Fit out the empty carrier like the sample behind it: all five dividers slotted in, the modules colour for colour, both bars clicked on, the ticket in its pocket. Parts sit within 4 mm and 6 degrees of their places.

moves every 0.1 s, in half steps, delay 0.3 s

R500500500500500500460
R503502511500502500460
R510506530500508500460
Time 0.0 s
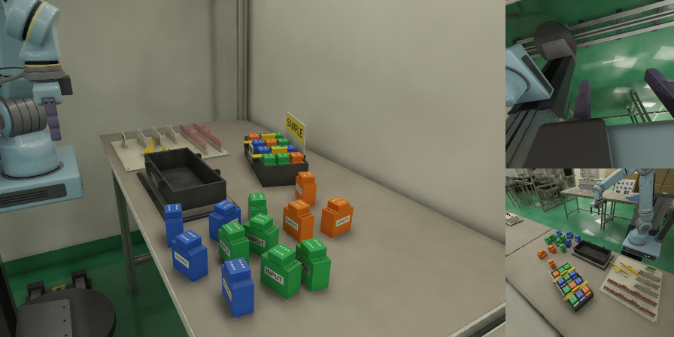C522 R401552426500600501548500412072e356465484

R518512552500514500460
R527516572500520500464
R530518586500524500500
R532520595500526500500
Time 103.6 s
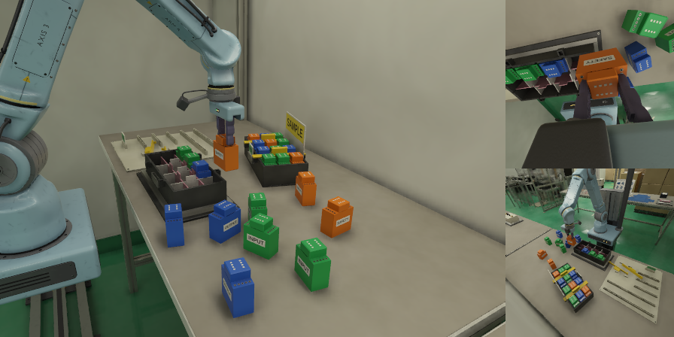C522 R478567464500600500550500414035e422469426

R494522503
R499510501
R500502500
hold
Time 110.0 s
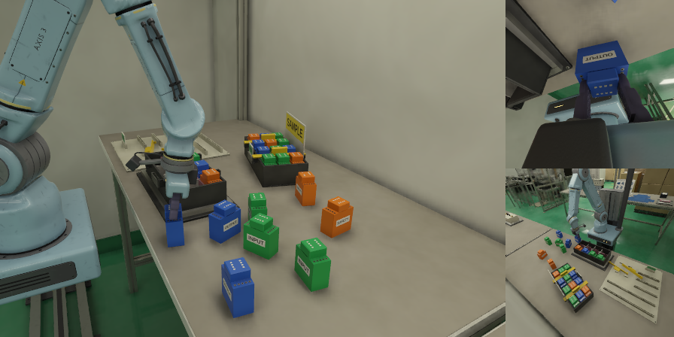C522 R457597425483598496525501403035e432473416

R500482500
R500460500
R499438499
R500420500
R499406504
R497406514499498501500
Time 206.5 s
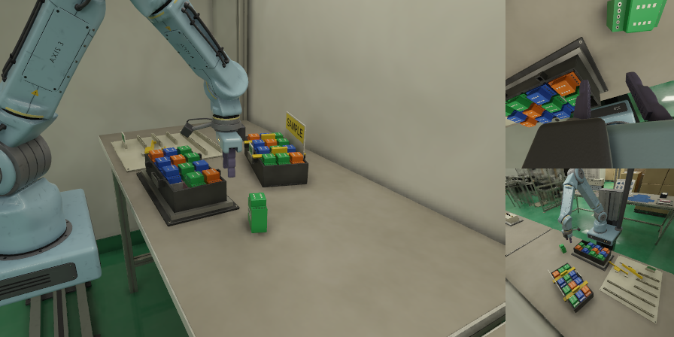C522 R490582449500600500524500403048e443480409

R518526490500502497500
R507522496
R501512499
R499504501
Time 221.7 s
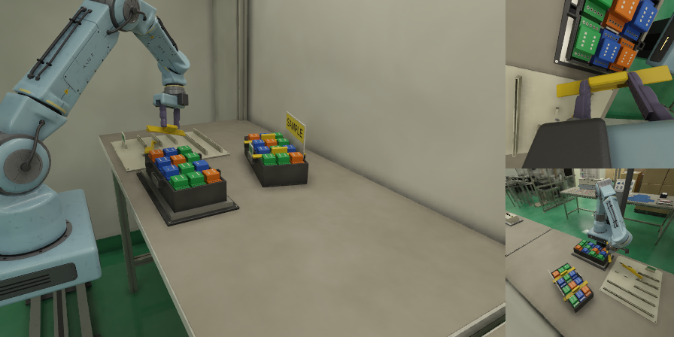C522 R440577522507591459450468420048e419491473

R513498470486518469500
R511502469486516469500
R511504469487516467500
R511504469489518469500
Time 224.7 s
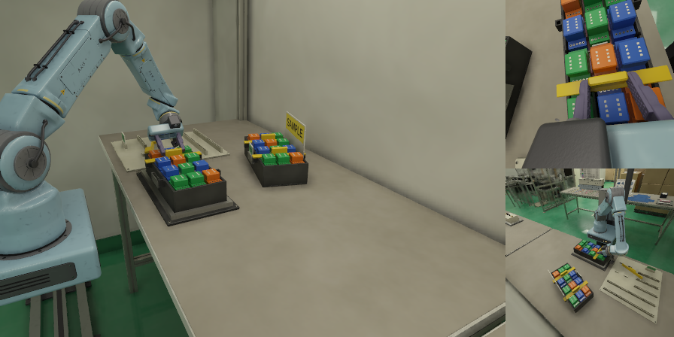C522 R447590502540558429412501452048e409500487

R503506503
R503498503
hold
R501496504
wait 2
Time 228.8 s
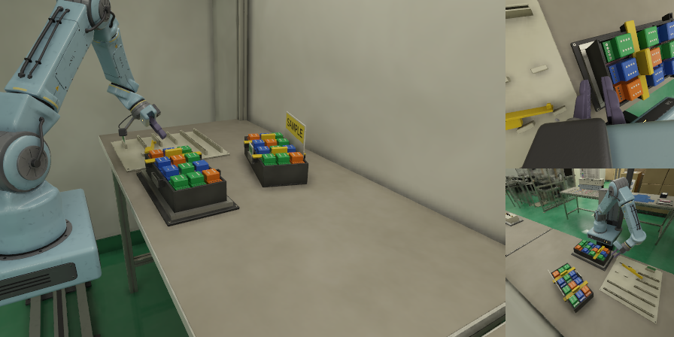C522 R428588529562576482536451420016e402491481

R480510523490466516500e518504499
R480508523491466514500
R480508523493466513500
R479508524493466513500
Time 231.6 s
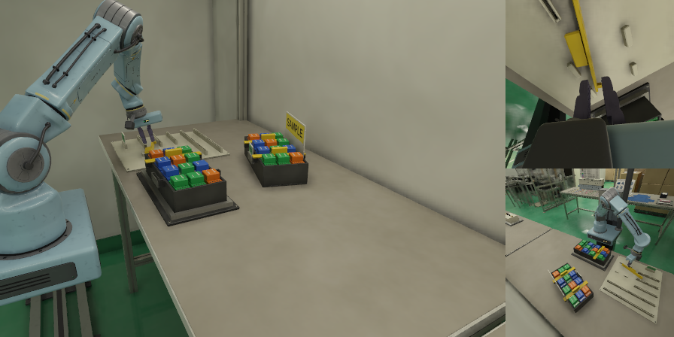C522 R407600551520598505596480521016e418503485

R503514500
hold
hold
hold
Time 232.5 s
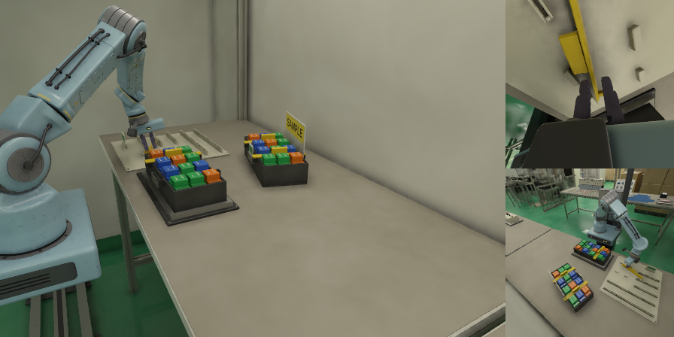C522 R408606550520598503596480521016e419506487

R504508501
R504508501
hold
R501502499
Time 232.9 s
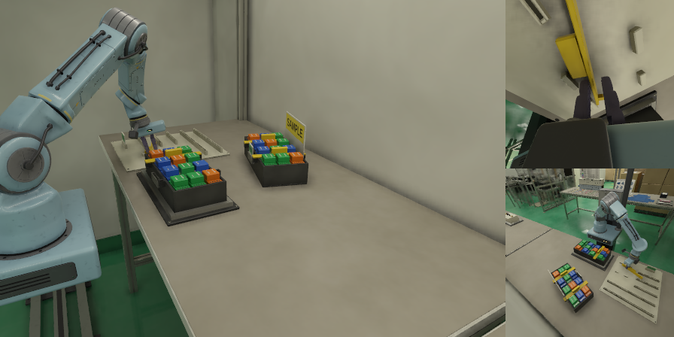C522 R409608551520598503596480521016e420507488

hold
hold
R500500500499500501484
hold
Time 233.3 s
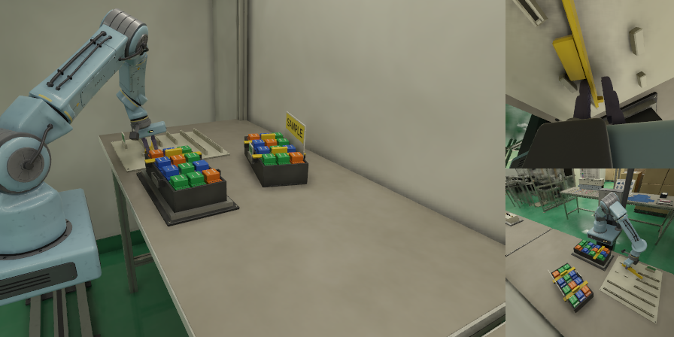C522 R409609551520598503596480521016e420507488

R500500500500500500500
hold
hold
hold
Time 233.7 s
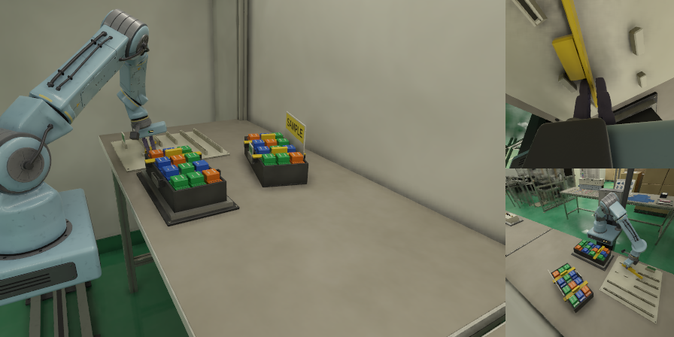C522 R409609551519598503596481521004e420507488

hold
hold
R500488500
R500472500
R500462500
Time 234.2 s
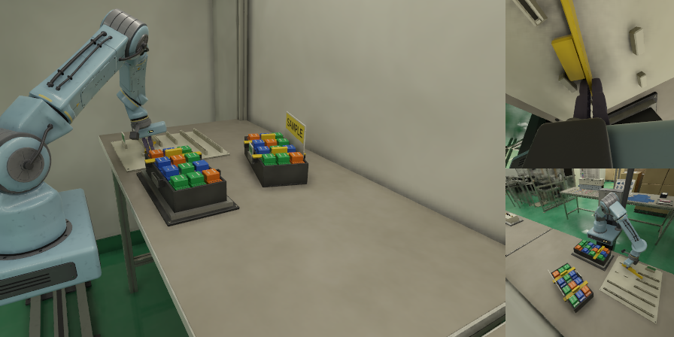C522 R409609551519598503596480521003e420507488

R503458497
R513466484
R526478472501500499500
R535498462
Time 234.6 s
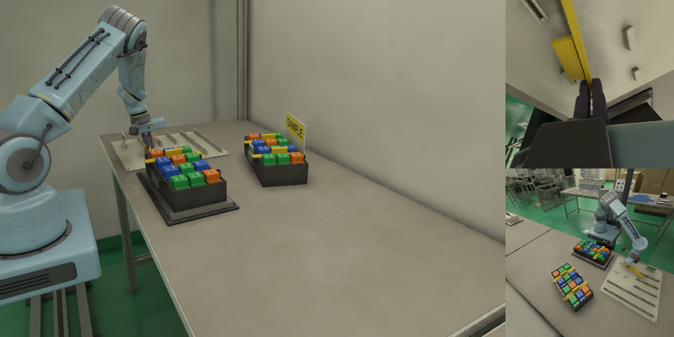C522 R409602551519598503596480521003e419503485

R537514460e528492475
R526526472
R511528489
R501520499
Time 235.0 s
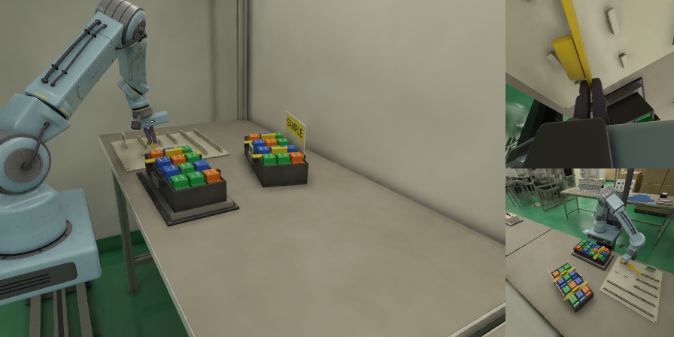C522 R415599544520598504596480521003e423499479

R501512499
hold
R500502500
hold
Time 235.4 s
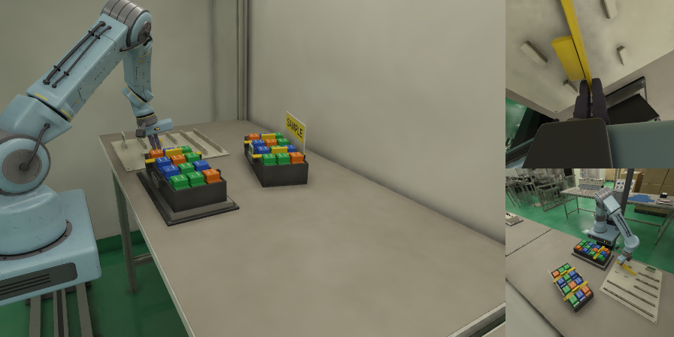C522 R418604541520598504596480521003e425501480

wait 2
R500502500
R500506500
R500510500
R500510500
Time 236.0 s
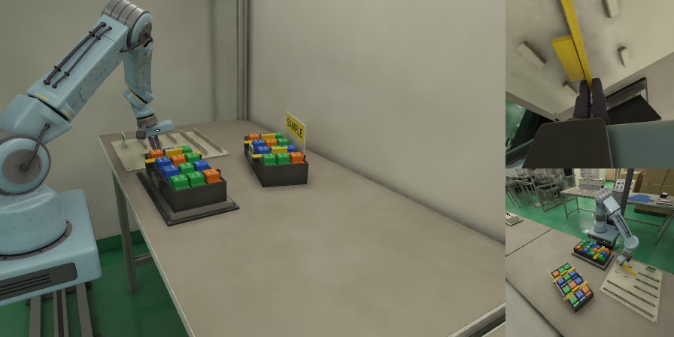C522 R418605541520598504596480521003e425501480

R500510500501500499500
R500510500
R499510501
R500512500
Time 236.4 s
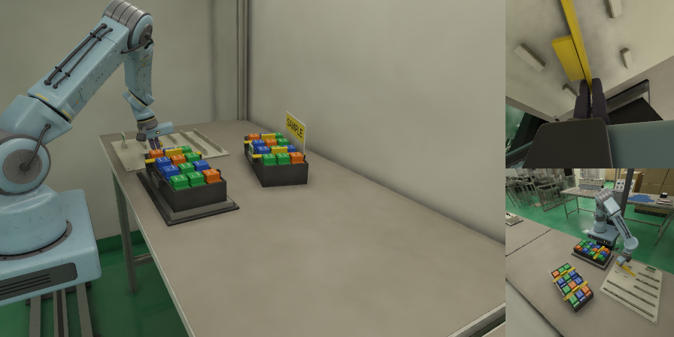C522 R418607541520598504596479521003e425502481

R500508500
R500500500
hold
hold
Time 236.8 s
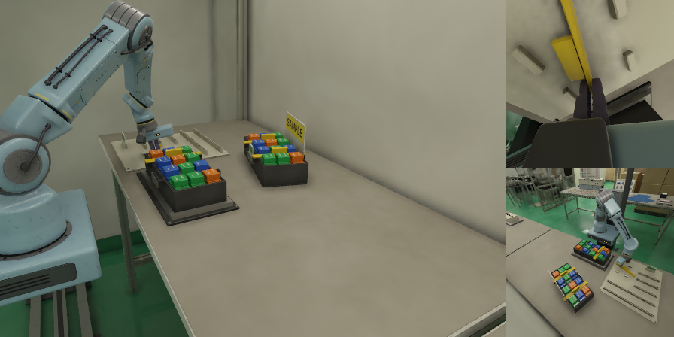C522 R418609541521598504595479521003e425503482

hold
hold
hold
R501500499500500500510
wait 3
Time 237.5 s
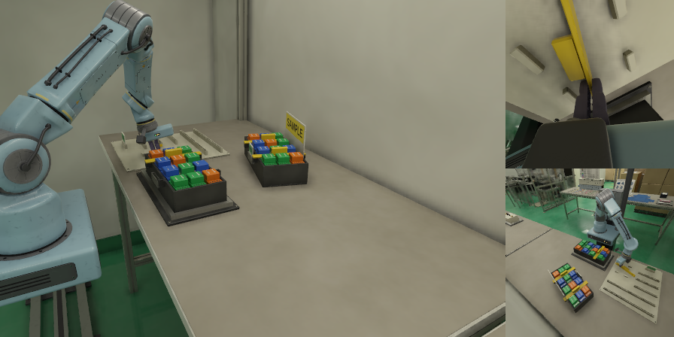C522 R418609541521598504595479521005e425503482

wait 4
R499500501
hold
hold
R497490500
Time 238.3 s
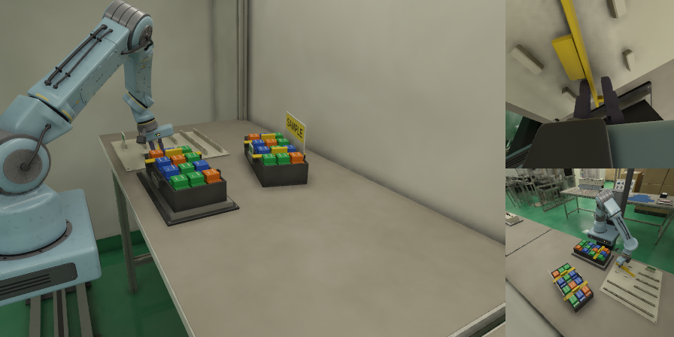C522 R418609541521598504595479521016e425503482

R496478499
R496466499
R499460499499496499540
R497472500496488496540
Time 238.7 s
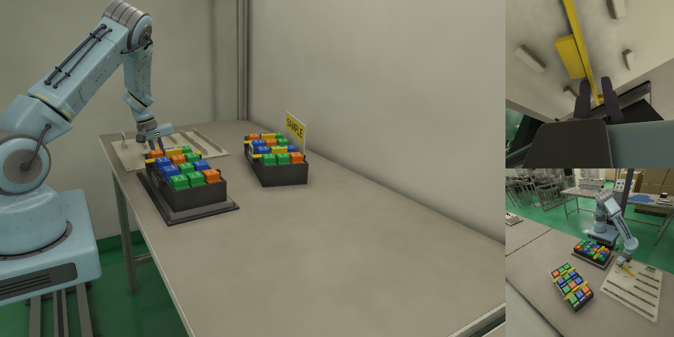C522 R417606541521598504595479521016e424501481

R496490499490482493540
R494498500487478490530
R493498499487472487500
R493498499486470486500
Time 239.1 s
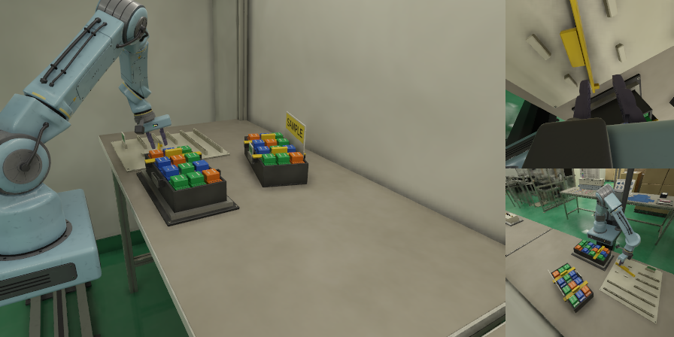C522 R417600541523597502593477530044e422498479

R493498499486470486500
R494500500486468486500
R493498499486470486500
R492498500486470486500
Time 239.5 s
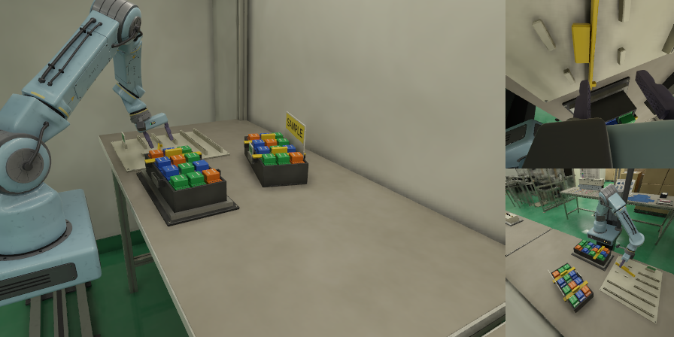C522 R415600541533594499581472552061e417498482

R493498501484470484500
R493500501484470484500
R494500500486470486500
R493498499486468486500e483502508
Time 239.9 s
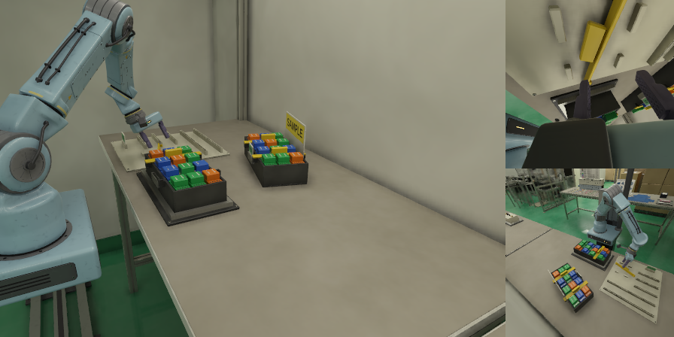C522 R414600541544590497563471572061e411498485

R492498500486470486500
R493500501486470486500
R492500503486468486500
R493498501486470486500
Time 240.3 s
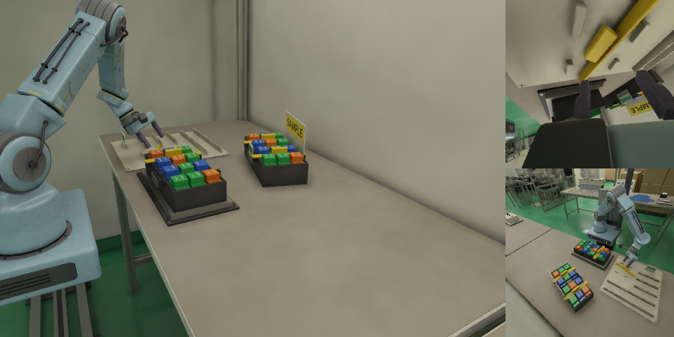C522 R412600541554584499541474587061e407499487

R493500501484470487500
R493500501484470487500
R490500501487470487500
R490498501487470487500
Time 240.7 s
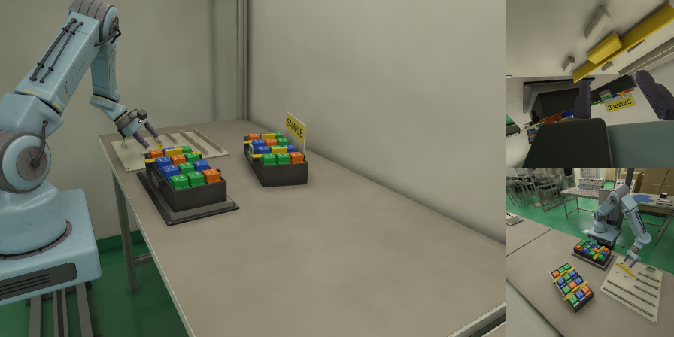C522 R411599541562579504517482597061e401499488

R492498503486470486500
R493500501487472487500
R494502500489476489500
R496508501492484491500
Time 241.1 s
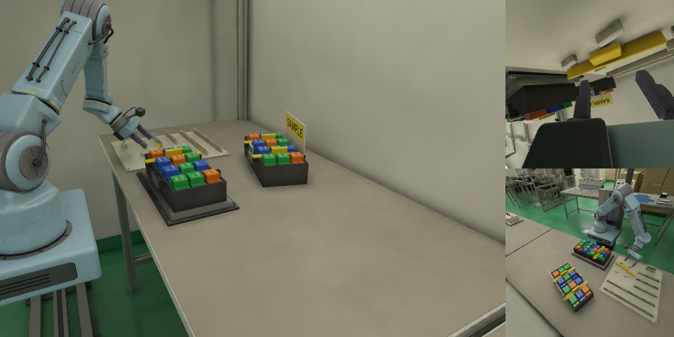C522 R409599542568573511492492599061e396498489

R497514500494490494500
R499514501
R499508501
R500506500
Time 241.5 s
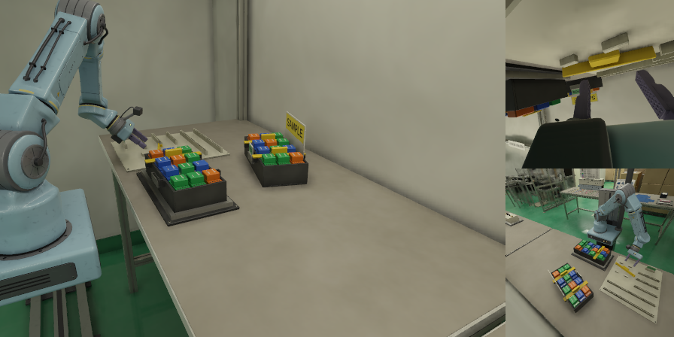C522 R408601542571569516478500598061e393499490

hold
hold
hold
hold
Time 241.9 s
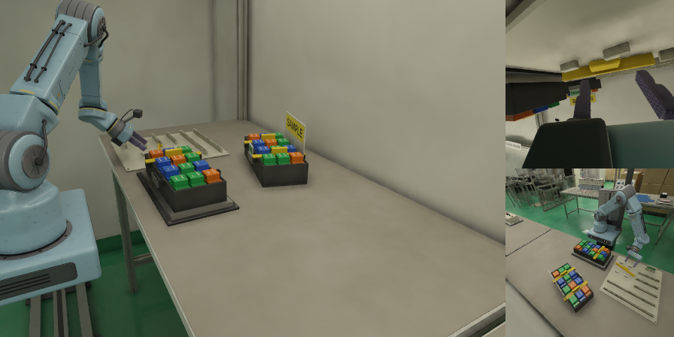C522 R408602542571569516478500597061e393500491

R510510501
R520522503
R525526503501498499500
R524524504
R520520506
R516518507
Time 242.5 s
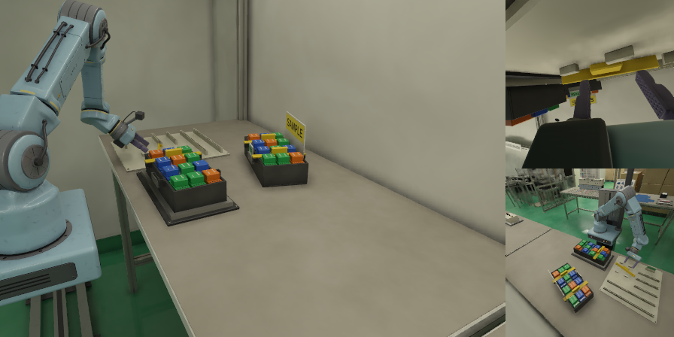C522 R410606542571569516478500597061e395503493

R508508506
hold
R501500501
R500502500499500499460
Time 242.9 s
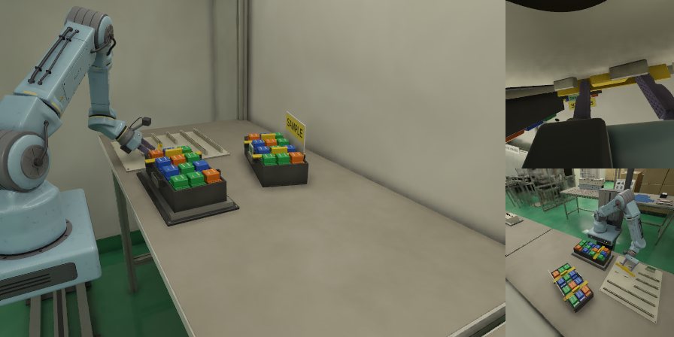C522 R414610543571568517477499597061e396506494

R500502500499500499460
R500500500500500500460
R501498499500500500460
R500500500500500500490
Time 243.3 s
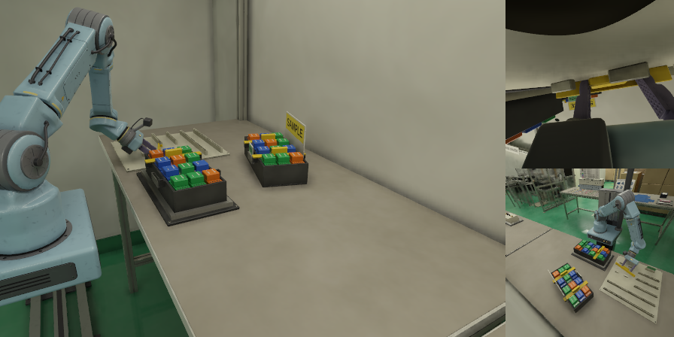C522 R415610544571568517477500597055e396506495

R500500500500500500490
R500500500500500500490
hold
hold
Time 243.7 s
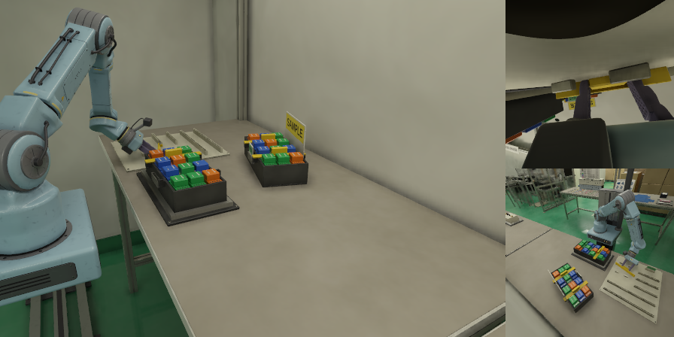C522 R415610544571568517477500597048e396506495

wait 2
R500480500e507488490
R500458497501502501500
R506436489504504507500
R510422479507506513500
R518418462510512521500
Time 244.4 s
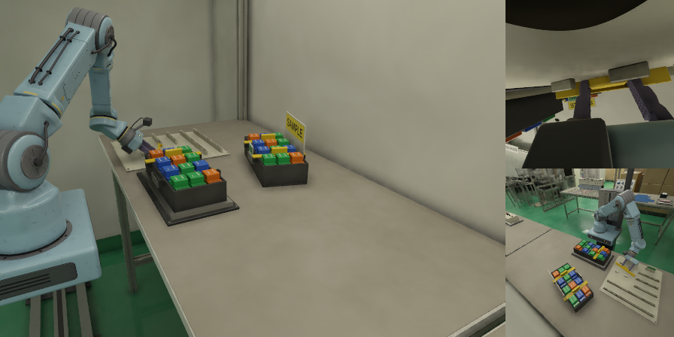C522 R415607544571568517477500597048e397503492

R523418452511514528500
R526428449513516533500
R526440449514518531500
R524456448514518531500
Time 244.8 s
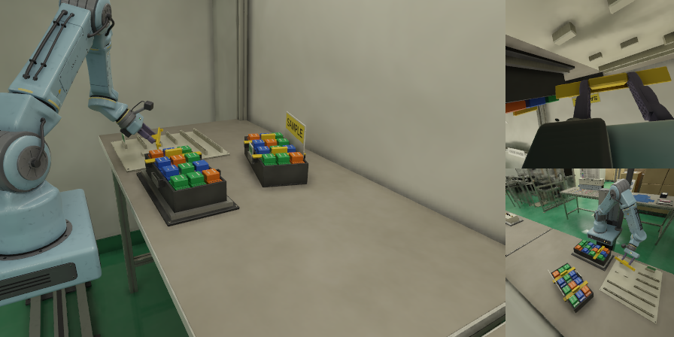C522 R418590537563575517484491598048e404487476

R523472449513516533500
R526478449513516533500
R526480449514516531500
R523482449514516531500
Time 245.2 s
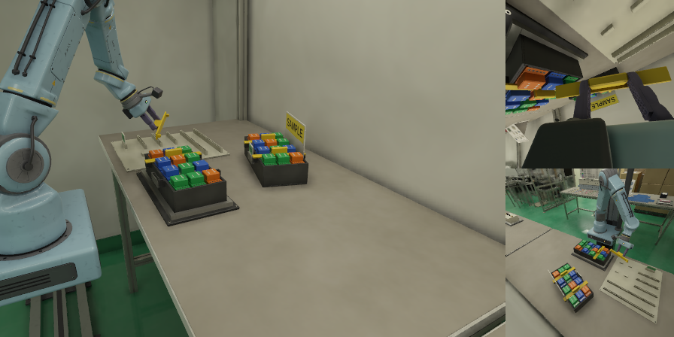C522 R423578526546587519500479598048e410476457

R524486451513518533500
R526490452511516531500
R524494451513516530500
R523496452513516530500e526494441
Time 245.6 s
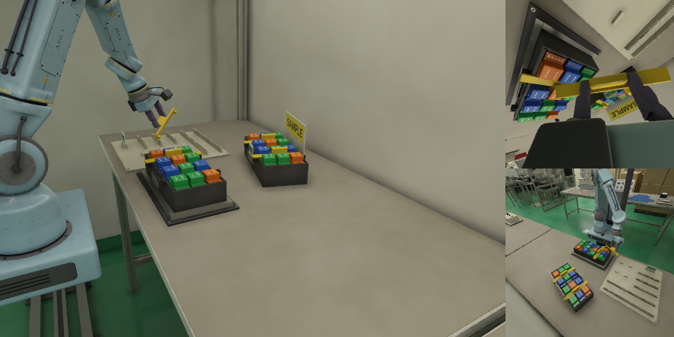C522 R428574515527593524518471594048e414470441

R524498451513516533500e527498439
R523502452514516531500e533504439
R524506451514516531500e541510436
R524508451514516531500e551516435
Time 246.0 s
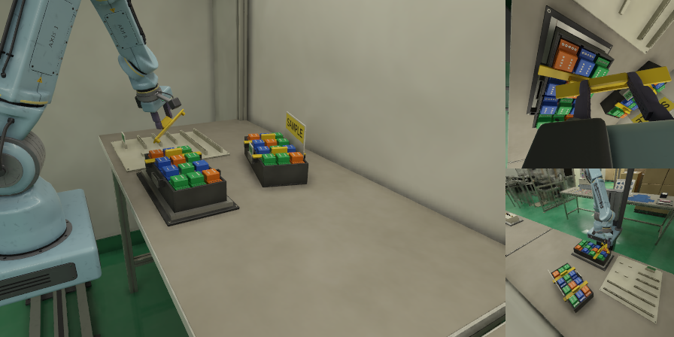C522 R434572504508595530536469588048e419469427

R526510452514516531500
R526510452514516531500
R524512451514516531500
R523510452514516531500
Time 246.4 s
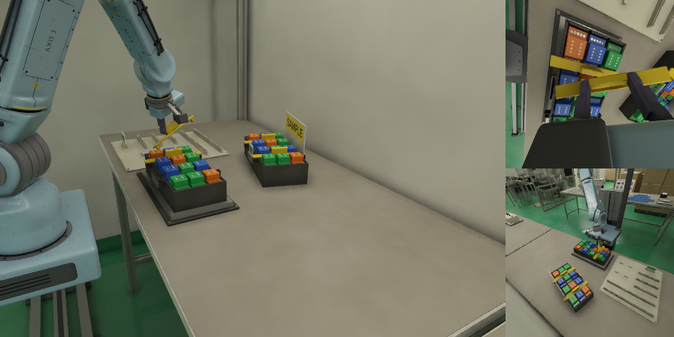C522 R439573494491591541554470579048e430472413

R524510451514518531500
R526510452514518531500
R526510452514516531500
R526510452513514533500
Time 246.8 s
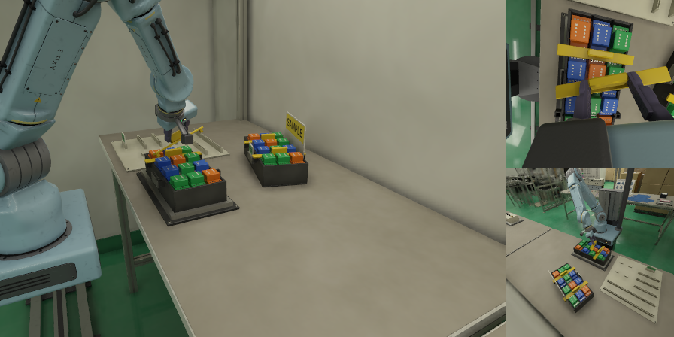C522 R444575483476582552570477568048e444483392

R526510452511514531500
R524510456511514528500
R521510462510512524500
R516514473508508517500
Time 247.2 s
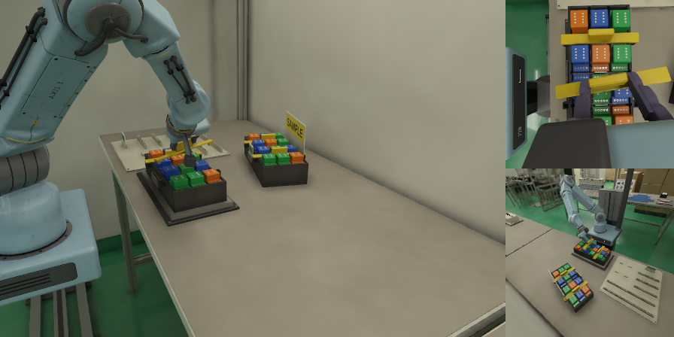C522 R450577472465568564582490557048e452498372

R507520484504506510500
R503518494501502504500
R501512499
R500504500500500500500
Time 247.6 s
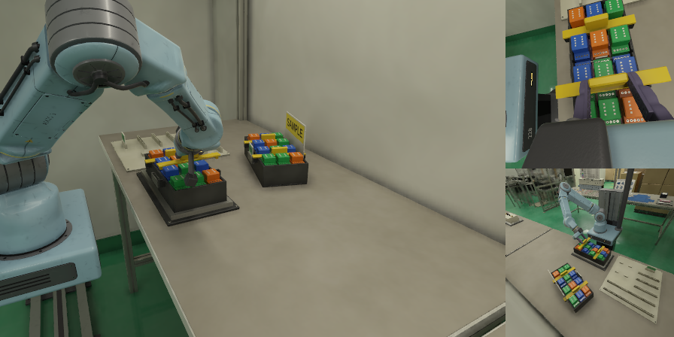C522 R454580465460558571587499549048e454508362

hold
R500500500
hold
hold
